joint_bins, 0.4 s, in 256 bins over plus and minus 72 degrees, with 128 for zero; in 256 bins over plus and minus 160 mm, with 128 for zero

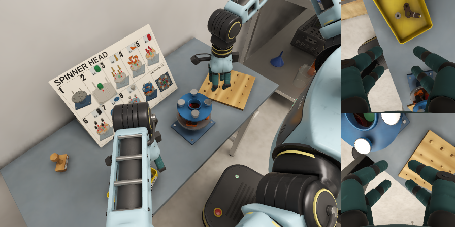R joints 132 29 -121 120 122 -70 126, 359 -85 186, -5 -3 -100, 61 -79 -1, 30, tips 18 -23 131, 19 23 131, -19 20 130, -19 -20 130. L joints 128 72 -122 125 -79 87 25, 386 275 175, 0 0 -100, 91 -42 0, 46, tips 19 31 131, 19 -31 131, -19 -32 131, -19 31 131. Torso joints 664. Base. Camera 184 406 739, 36 -44 -82, -82 -57 -5

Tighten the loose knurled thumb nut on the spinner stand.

126 163 122 130 110 116 126 72 128 128 128 128 128 128 128 129 128 128 127 128 128 128 128 128 128 128 128 104 128 128 128 128 128 128 128 128 128 128 128 128 128 128 128 128
